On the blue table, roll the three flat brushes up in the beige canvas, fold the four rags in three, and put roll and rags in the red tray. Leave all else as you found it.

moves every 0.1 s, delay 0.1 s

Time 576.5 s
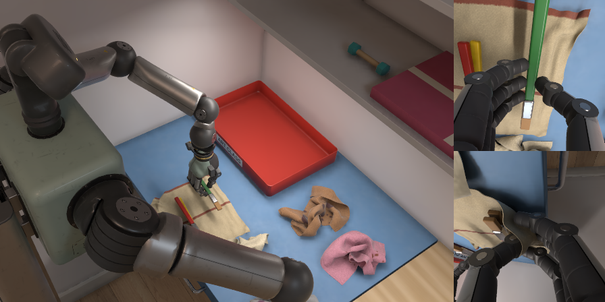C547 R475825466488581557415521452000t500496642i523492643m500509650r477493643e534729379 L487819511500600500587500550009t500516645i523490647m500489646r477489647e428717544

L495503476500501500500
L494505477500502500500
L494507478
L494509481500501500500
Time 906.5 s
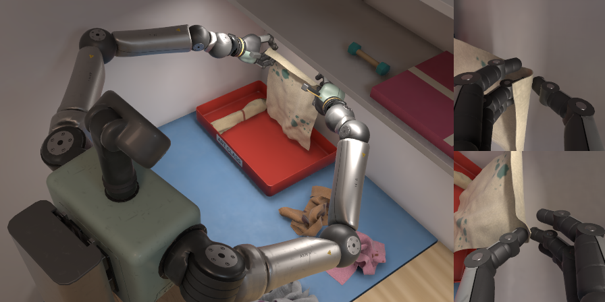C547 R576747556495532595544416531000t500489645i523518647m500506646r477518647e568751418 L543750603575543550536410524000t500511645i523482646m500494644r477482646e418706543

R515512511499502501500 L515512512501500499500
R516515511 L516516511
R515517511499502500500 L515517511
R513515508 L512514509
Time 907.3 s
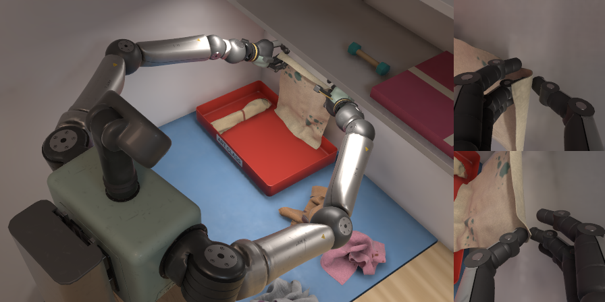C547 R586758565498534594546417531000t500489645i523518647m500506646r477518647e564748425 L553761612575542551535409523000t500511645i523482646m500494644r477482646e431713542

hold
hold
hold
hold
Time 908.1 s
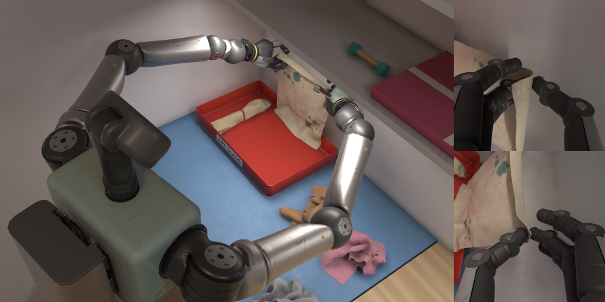C547 R586758565498534594546417531000t500489645i523518647m500506646r477518647e564748425 L553761612575542551535409523000t500511645i523482646m500494644r477482646e431713542

hold
hold
hold
hold
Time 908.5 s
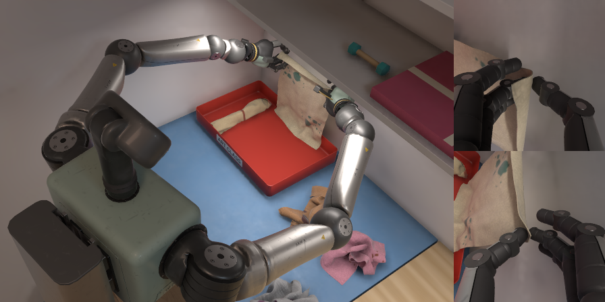C547 R586758564498534594546417531000t500489645i523518647m500506646r477518647e565749425 L553761612575542551535409523000t500511645i523482646m500494644r477482646e431713542

hold
hold
hold
hold
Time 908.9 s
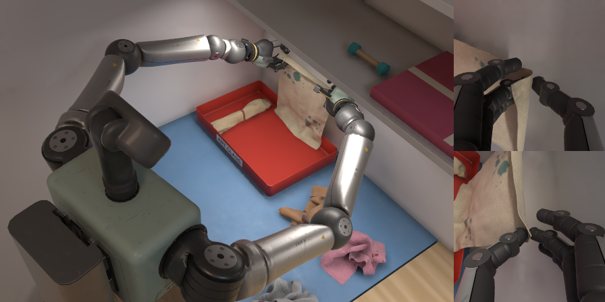C547 R586758564498534594546417531000t500489645i523518647m500506646r477518647e565749425 L553761612575542551535409523000t500511645i523482646m500494644r477482646e431713542

hold
hold
hold
hold
L500498498
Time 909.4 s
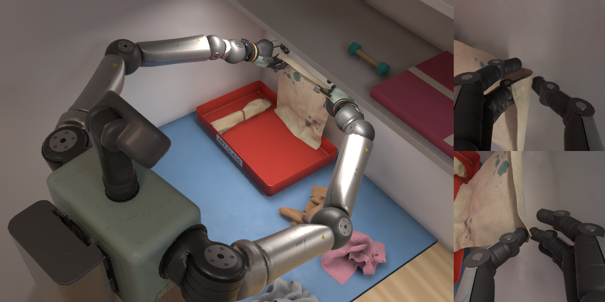C547 R586758564498534594546417531000t500489645i523518647m500506646r477518647e565749425 L553761612575542551535409523000t500511645i523482646m500494644r477482646e431713542

hold
R499498498
R499495498 L499496498
R499492498 L499492497
R499489498 L498489497
R498488497 L498487497499500500500
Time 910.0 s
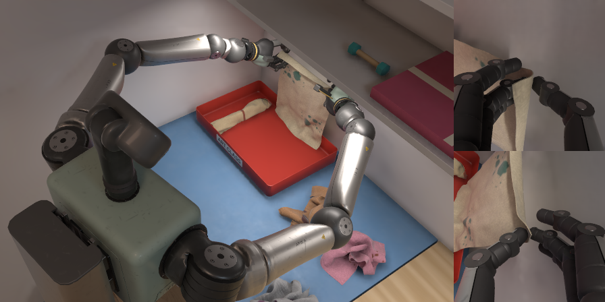C547 R586756564498534594546417531000t500489645i523518647m500506646r477518647e565747425 L553759611575541551535409523000t500511645i523482646m500494644r477482646e430712542

R498487497 L498486497
R498488498499501500500 L499487497
R498489499e501489505 L499490498
R498492499 L499493498
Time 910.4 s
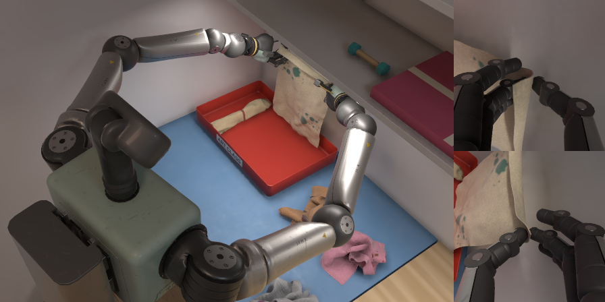C547 R585751564499535594546417531000t500489645i523518647m500506646r477518647e566745426 L553754611575542551535409524000t500511645i523482646m500494644r477482646e430709542

L499496498
hold
hold
hold
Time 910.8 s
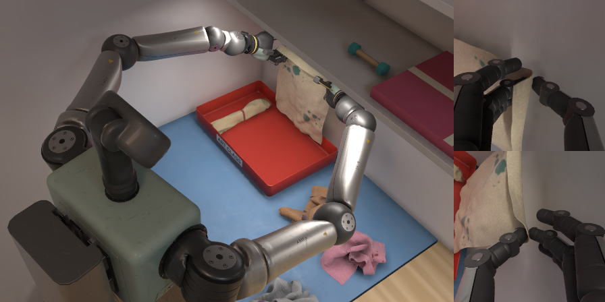C547 R585750564499535594546417531000t500489645i523518647m500506646r477518647e566744425 L553753611575542550535409524000t500511645i523482646m500494644r477482646e429709542

hold
hold
hold
hold
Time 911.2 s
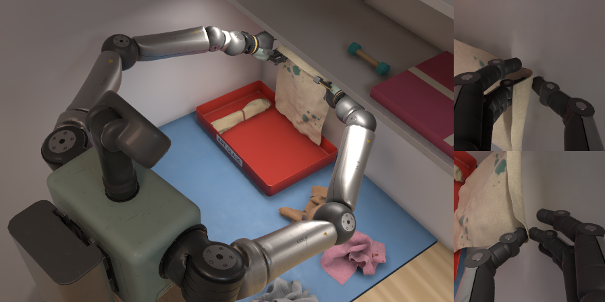C547 R585750564499535594546417531000t500489645i523518647m500506646r477518647e566744425 L553753611575542550535409524000t500511645i523482646m500494644r477482646e429709542

hold
hold
R498502497500499501500 L498501498500499501500
R496505496 L496505497
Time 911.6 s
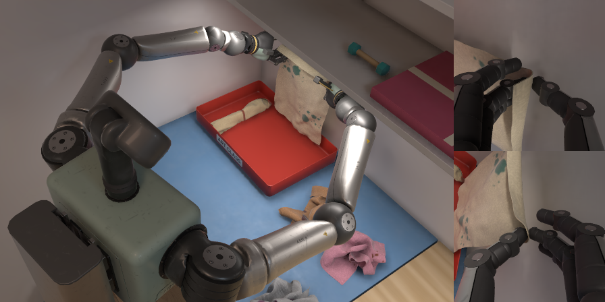C547 R585750564499535594546417531000t500489645i523518647m500506646r477518647e566744425 L553753611575542551535409524000t500511645i523482646m500494644r477482646e429709542

R495509494500500501500 L494509495500500501500
R493511493500500501500 L492511494499500502500
R492512493500500502500 L492511493499500502500
R491511492499500502500 L491511492499500502500
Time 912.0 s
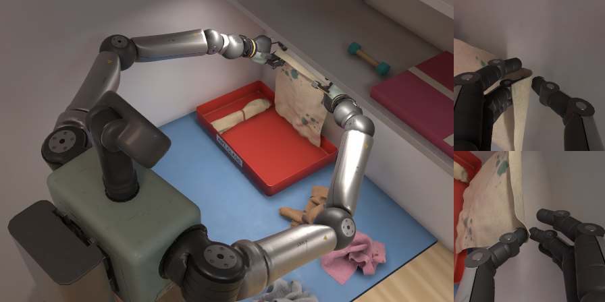C547 R583754562498535594548418532000t500489645i523518647m500506646r477518647e566749423 L550757609574544551537410525000t500511645i523482646m500494644r477482646e427710542

R490510492499500502500 L490510492498500502500
R489509491499500502500 L490509492498500503500
R489509491499500502500 L489509491499500503500
R489510491499500502500 L489509491499500503500
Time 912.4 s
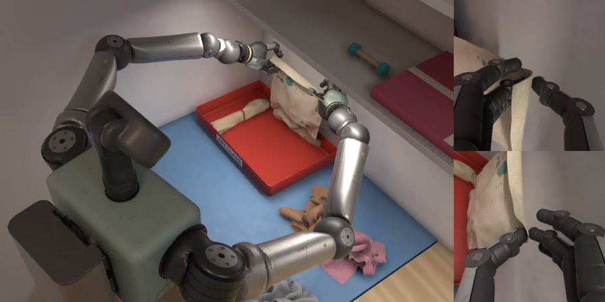C547 R579759559497537593550420533000t500489645i523518647m500506646r477518647e566754419 L546762606572548550540412527000t500511645i523482646m500494644r477482646e423710543

R489510491499500502500 L490510491498501503500
R489511492498500502500 L490510492498500503500
R490510492 L490510492498500503500e499499500
R490511492498500502500 L491510492498500503500e500500500
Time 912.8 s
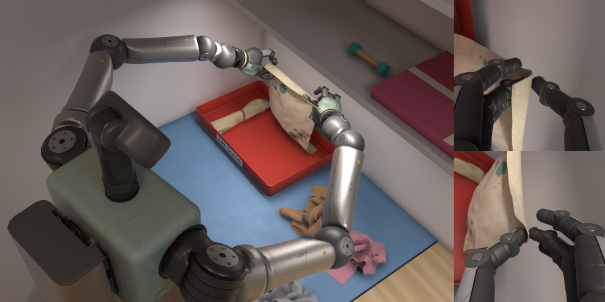C547 R575763556496538592552422535000t500489645i523518647m500506646r477518647e566757417 L542767603570552548543415529000t500511645i523482646m500494644r477482646e421710543

R490511492498500502500 L491509492498500503500e499501500
R490511492498500502500 L490511492498500503500e499500500
R491511492498501502500 L490511492498500503500e498501500
R491510492 L491510492498500503500
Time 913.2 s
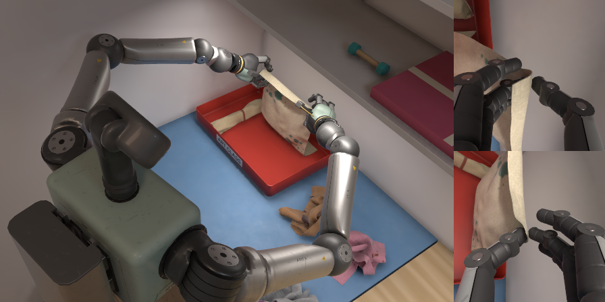C547 R570770553495541591555425537000t500489645i523518647m500506646r477518647e565762414 L538772600568557546547418532000t500511645i523482646m500494644r477482646e418709543

R490511492499500502500 L491511492498500503500
R490511492498500502500 L491511493498500503500
R491512492498501502500 L491511493498500503500
R491511493498501502500 L492510492498500503500
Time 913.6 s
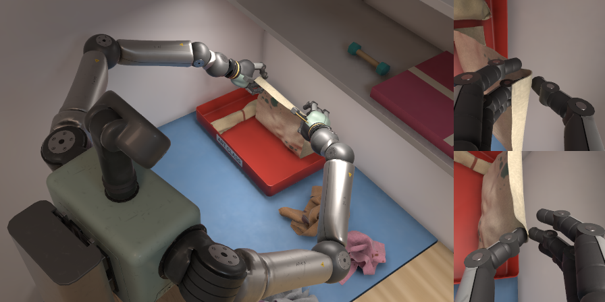C547 R566775550495544590557428539000t500489645i523518647m500506646r477518647e564766411 L534778597565561545551421534000t500511645i523482646m500494644r477482646e416710544

R493509494 L493509494498500503500
R495505495 L495506496
R498502497 L497502497
R499500498500500501500
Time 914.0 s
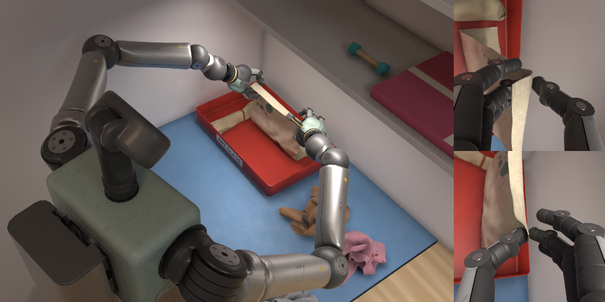C547 R564779548495545589558429539000t500489645i523518647m500506646r477518647e563768410 L531782595563564543553424536000t500511645i523482646m500494644r477482646e415711544

hold
hold
L500499498
hold
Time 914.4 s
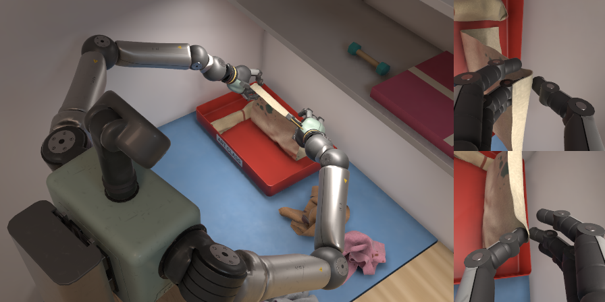C547 R563779548494545589559430539000t500489645i523518647m500506646r477518647e563768410 L531782595563564543553424536000t500511645i523482646m500494644r477482646e415711544

hold
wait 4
R501503499500500499500 L500502499
R502507500 L501506500
R503511502e500498503 L503511502
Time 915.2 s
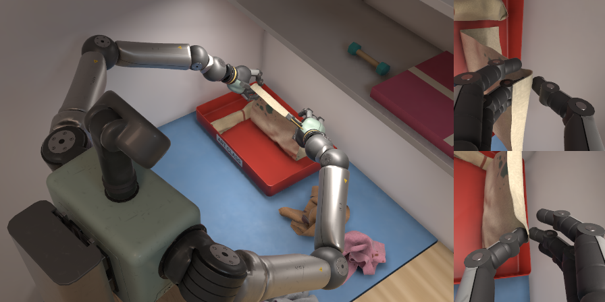C547 R564780548495545589558429539000t500489645i523518647m500506646r477518647e563768410 L531783595563564543553424536000t500511645i523482646m500494644r477482646e416712544

R506512503499500499500 L505513503501500499500
R509511504 L507512504
R509511506500501499500 L509511505501500499500
R511510506 L511510507
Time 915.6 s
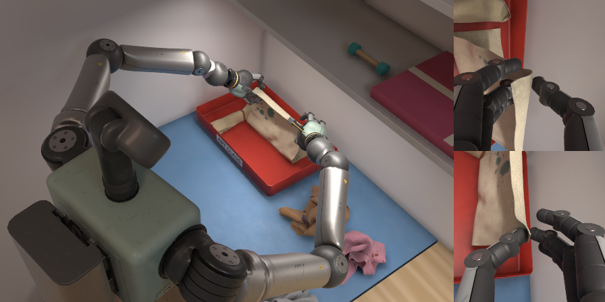C547 R567785550495546589558429540000t500489645i523518647m500506646r477518647e563767412 L534788597564563544553423536000t500511645i523482646m500494644r477482646e420715544

R511509507 L511509508501500499500
R512509507 L512509507
R511510507500501499500 L511510507501500499500
R510510506 L511510506501500498500
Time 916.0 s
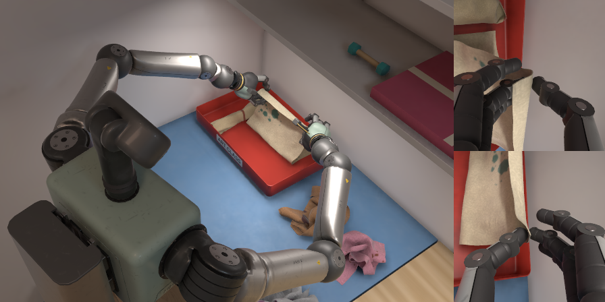C547 R572790554496546589558428539000t500489645i523518647m500506646r477518647e561766415 L539793601565562544552422535000t500511645i523482646m500494644r477482646e427720543

R510510506501500499500 L510509506
R511510506501501498500 L510509506501500499500
R510510506 L511509506502500499500
R511510506 L510510507502500498500
